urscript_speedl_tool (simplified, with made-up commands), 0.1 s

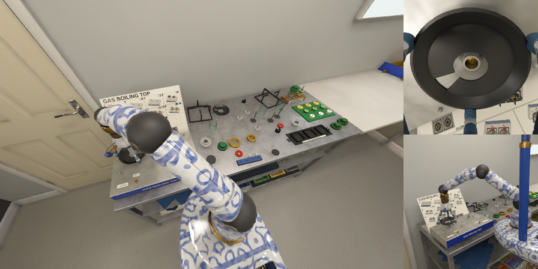R -365 603 380, 0 100 0, -69 0 73, 131, tips 0 -74 147, 64 36 147, -64 36 147. Base. Camera 1595, 0 77 64, 100 0 0

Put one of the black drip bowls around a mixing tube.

speedl(in_tool([0.001, 0.001, 0.013, 0.00, 0.00, 0.00]), a=5)
rq_move(46)
set_thumb([0.000, 0.000, 0.000])
set_index([0.007, -0.012, 0.000])
set_middle([0.000, 0.000, 0.000])
set_base([0.000, 0.000, 0.00])
